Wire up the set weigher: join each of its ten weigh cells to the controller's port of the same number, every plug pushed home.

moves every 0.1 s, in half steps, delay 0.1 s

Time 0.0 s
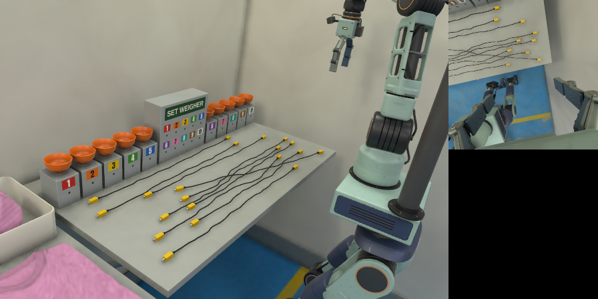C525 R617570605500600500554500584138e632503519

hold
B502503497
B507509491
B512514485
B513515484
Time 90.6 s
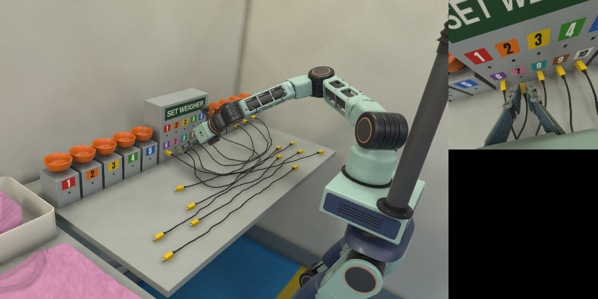C525 R478658582442571541558500582013e596579580

R486500510503502503500
R480500511
R477500514
R474500519
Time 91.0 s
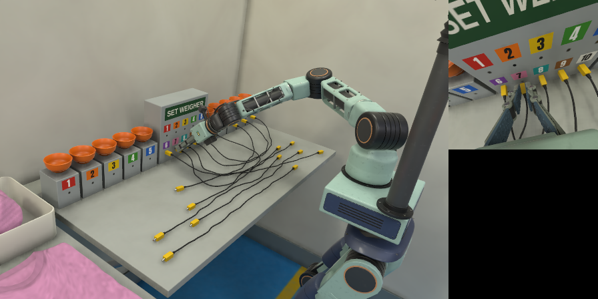C525 R475658584442570542559500581013e594580580

R471500522e484512496
R472500522
R481500515
R491500506
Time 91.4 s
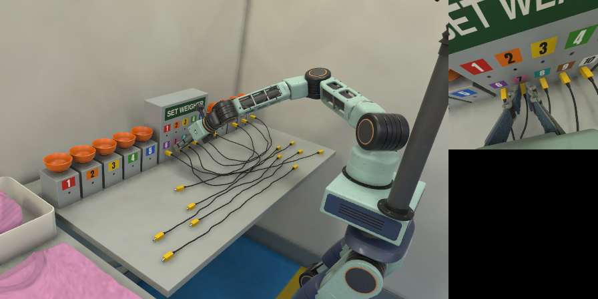C525 R473658585443571541559500581013e592581579

R499500502
R498500500
hold
hold
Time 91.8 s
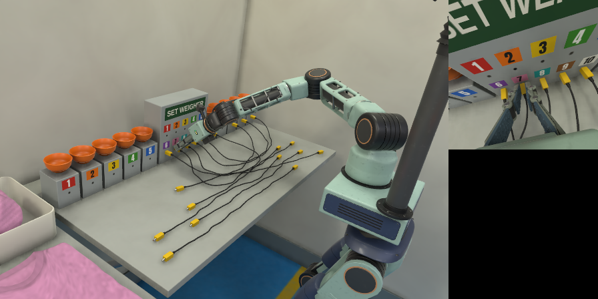C525 R473658585442570542559500581013e593581580

R499500502500500500515
hold
hold
hold
hold
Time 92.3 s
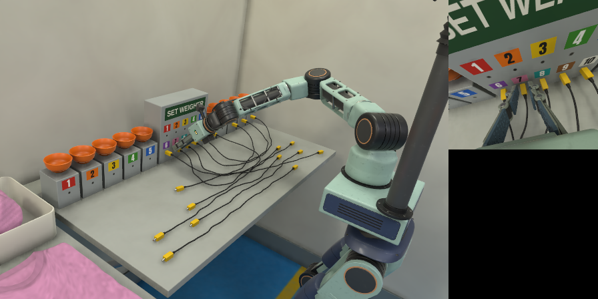C525 R473658585442570542559500581028e593581580

hold
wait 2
R510486498
R522472496
R544464503
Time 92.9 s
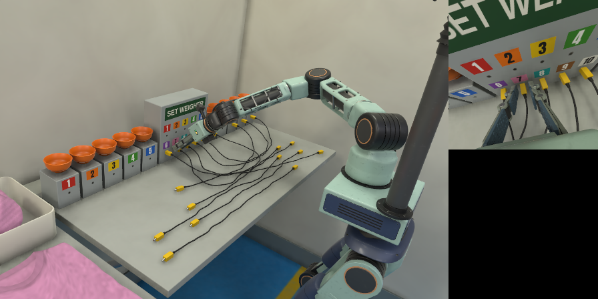C525 R474657585442570542559500581028e594580580

R563468513500502500500
R584472528500512500500e571478511
R598480535500524500500
R601488540500532500500
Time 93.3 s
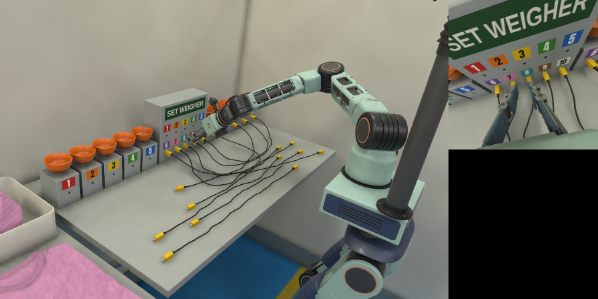C525 R487650587444570544562500579028e606574582

R598494543500536500500
R594498544500538498500
R590500543500540498500e531496500
R585500542500540498500e529502501
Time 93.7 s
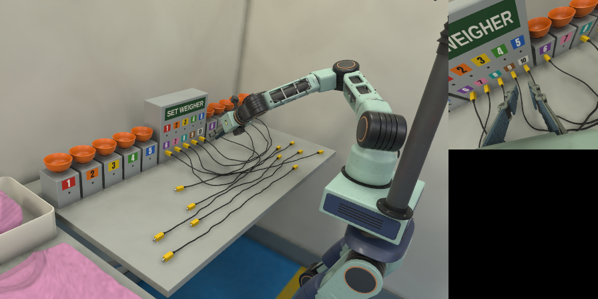C525 R511648597458570558581500558028e620571582

R583502541500540500500
R579504542500540500500
R578504540500540498500
R581504543500540498500e518502499
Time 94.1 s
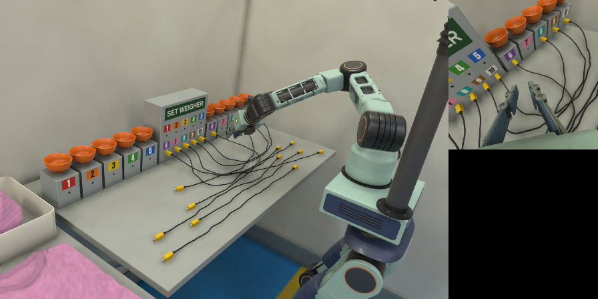C525 R526648605474570567593501536028e624571582

R581504541500538498500e523506500
R579506542500538498500e523506500
R584506545500540498500e520506499
R589510547500538500500e528506497
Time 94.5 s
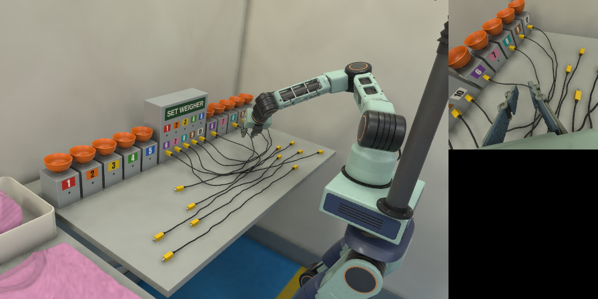C525 R544649614494570571600500508028e629572582

R591510549500536500500e532506496
R596514552500536498500e534506495
R591518549500530498500e540508494
R585524542500522500500e547512492
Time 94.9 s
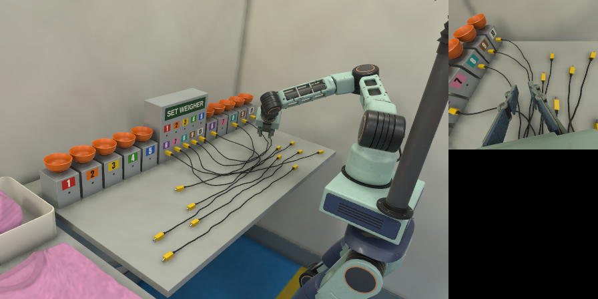C525 R564651625514571569598500480028e637573581

R571526534500512500500e543510491
R545530523e531514494
R524532512e516516498
R509520504
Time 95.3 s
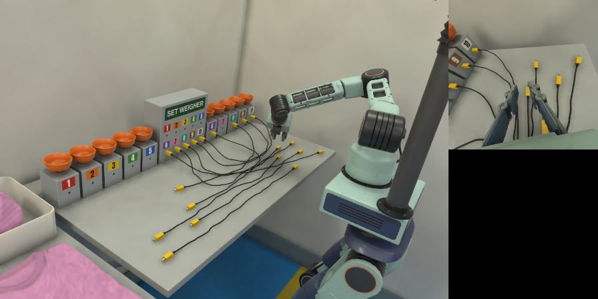C525 R580658633521571567595500470028e646577580

hold
hold
hold
R500514500500502500500
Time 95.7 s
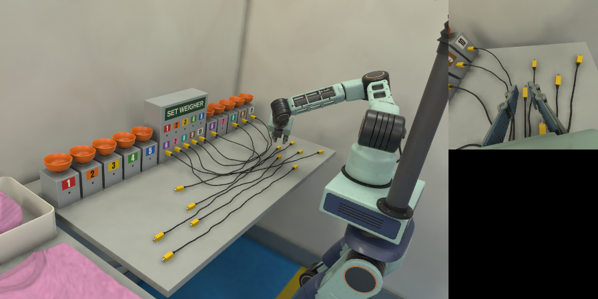C525 R580660633521571567595500470028e646577580

R500528500
R500528500500502500500
R500520498
R500516498
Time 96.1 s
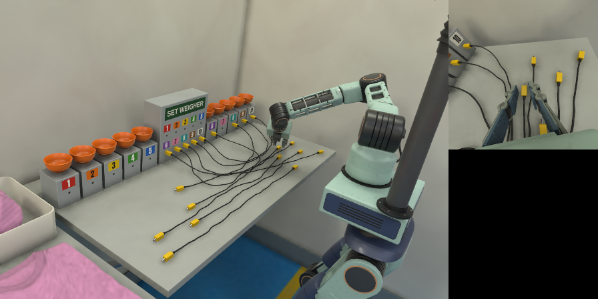C525 R580665633522571567595500469028e645579580

R500512500
hold
hold
R500500500500500500472
hold
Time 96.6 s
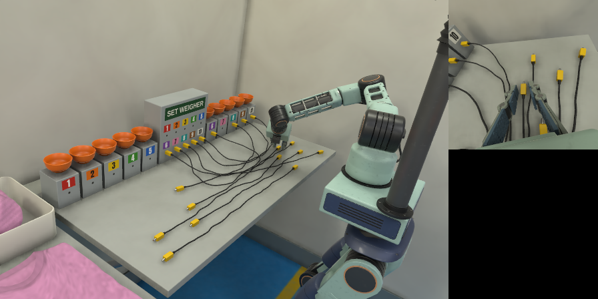C525 R580667633522571567595500469028e644581581

hold
hold
hold
hold
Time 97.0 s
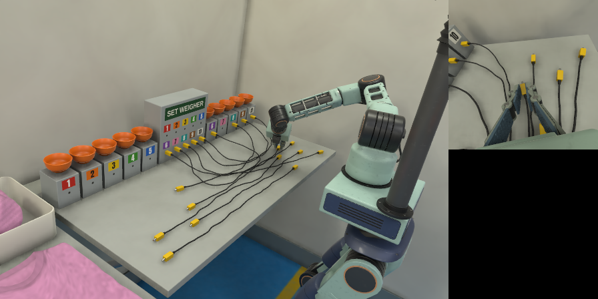C525 R580667633522571567595500469013e644581581

hold
hold
R493486498
R487472497
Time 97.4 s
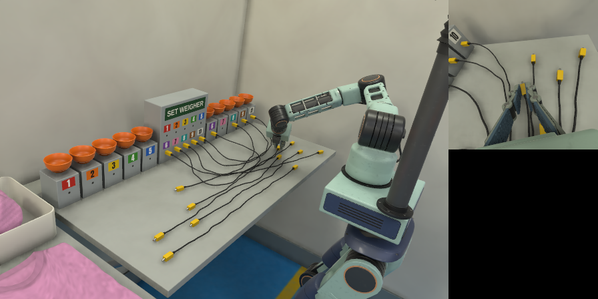C525 R580667633522571567595500469013e644581581

R476458496500492500500e501478498
R468452496500480500500e511472493
R463454499500472500500e514466490
R457460503500466500500e518470489
